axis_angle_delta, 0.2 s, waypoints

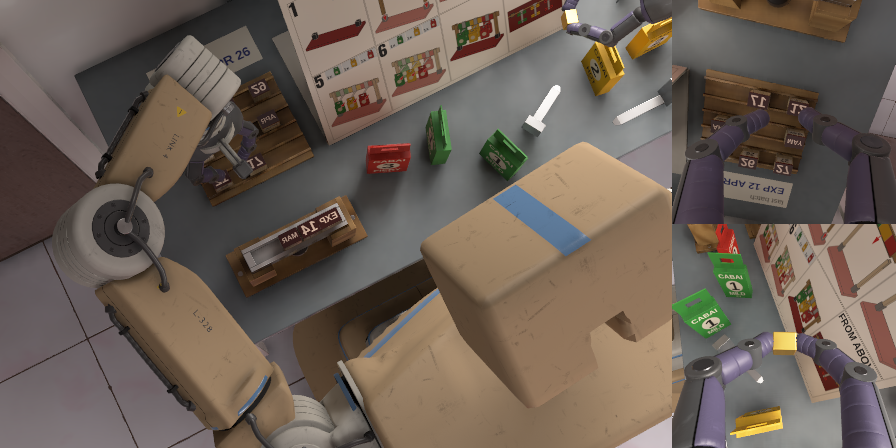R 357 -300 188, 26 70 -67, 94 -35 0, 14, tips 0 -15 145, 0 15 146. L 409 199 116, -18 -5 -98, -24 97 0, 25, tips 0 21 146, 0 -20 147. Base. Camera 64 221 1377, 16 -9 -98, -46 -89 0

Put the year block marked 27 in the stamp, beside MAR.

right position: 0.0 0.0 0.0; rotation: 0.56 0.49 0.67 0.1; gripper: 0.0; thumb: 0.0 2.0 -0.9; index: 0.0 -2.9 -1.6
left position: 2.9 0.6 -1.2; rotation: -0.12 0.22 0.97 21.7; thumb: 0.0 -0.1 0.0; index: 0.0 0.0 0.0
base: 0.0 0.0 0.0
